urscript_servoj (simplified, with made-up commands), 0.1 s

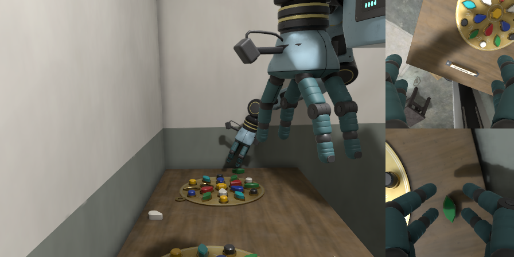R joints -44 21 46 82 55 -43 73, 142 -637 51, 33 -26 -91, -62 -78 0, 31, tips 19 -23 131, 19 23 131, -19 23 131, -19 -23 131. L joints 73 43 -83 110 -103 90 -24, 431 136 289, 0 0 -100, 0 -100 0, 112, tips 19 66 131, 19 -66 131, -19 -66 131, -19 66 131. Torso joints 871. Base. Camera 702 488 374, -33 -93 -15, -94 33 -4
right: servoj([-0.7611, 0.3632, 0.8070, 1.4312, 0.9533, -0.7537, 1.2777])
right: rq_move(185)
right: set_thumb([0.019, -0.023, 0.131])
right: set_index([0.019, 0.023, 0.131])
right: set_middle([-0.019, 0.023, 0.131])
right: set_ring([-0.019, -0.023, 0.131])
left: servoj([1.2779, 0.7543, -1.4522, 1.9143, -1.7969, 1.5631, -0.4232])
left: rq_move(0)
left: set_thumb([0.019, 0.066, 0.131])
left: set_index([0.019, -0.066, 0.131])
left: set_middle([-0.019, -0.066, 0.131])
left: set_ring([-0.019, 0.066, 0.131])
set_torso([0.871])
set_base([0.000, 0.000, 0.0000])

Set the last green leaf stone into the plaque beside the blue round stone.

right: servoj([-0.7297, 0.3767, 0.7810, 1.3665, 0.9785, -0.7247, 1.2194])
right: set_index([0.019, 0.024, 0.131])
right: set_ring([-0.019, -0.024, 0.131])
set_base([0.000, 0.000, 0.0001])
